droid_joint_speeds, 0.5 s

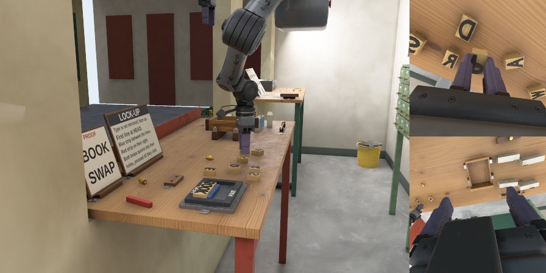R joints -30 139 41 111 -73 38 147, 447 -294 550, 0 0 -100, 0 -100 0, 94. L joints 21 58 -81 122 -53 -54 -27, 166 231 71, 0 0 -100, 37 -93 0, 23. Torso joints 731. Base. Camera -73 1505 395, 28 -94 -21, -96 -29 -1

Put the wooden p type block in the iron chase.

[0.00, 0.00, 0.00, 0.00, 0.00, 0.00, 0.00, 0.00, -0.16, 0.45, 0.33, -0.16, 0.25, 0.49, 1.18, 1.00, 0.000, 0.000, 0.000, 0.000]
